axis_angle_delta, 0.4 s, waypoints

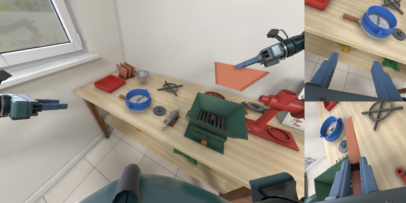R 513 -506 314, 44 66 -61, 55 -73 -40, 16. L 477 301 228, 60 -53 -59, -61 -79 9, 56. Base. Head -10 40. Camera 113 -15 498, 75 -13 -64, -17 -98 0

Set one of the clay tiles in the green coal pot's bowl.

right position: -1.3 4.4 -1.8; rotation: 0.39 0.20 0.90 13.6; gripper: 0.0
left position: 0.0 0.0 0.0
base: 0.0 0.0 0.0
